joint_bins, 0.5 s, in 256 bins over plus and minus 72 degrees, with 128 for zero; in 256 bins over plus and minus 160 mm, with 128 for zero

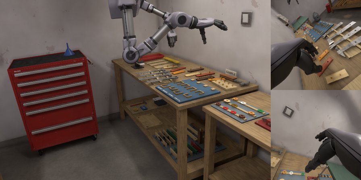R joints -5 12 136 18 -59 3, 493 -250 408, 53 18 -83, 82 13 56, 96, tips 15 -12 123, 26 105 124, 5 106 125, -16 106 122, -40 102 103. L joints -30 81 95 121 -54 -92, 306 509 225, 0 0 -100, -28 96 0, 42, tips 15 -18 124, 23 -75 126, 5 -75 125, -11 -40 66, -27 -38 60. Torso joints 732. Base. Camera 183 -1513 606, -11 93 -36, 99 8 -8

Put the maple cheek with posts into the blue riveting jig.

128 128 128 128 128 128 255 128 128 128 128 128 128 128 128 128 128 128 128 128 128 128 128 128 128 128 128 128 112 128 128 128 128 128 128 128 128 128 128 128 128 128 128 128 128 99 172 121
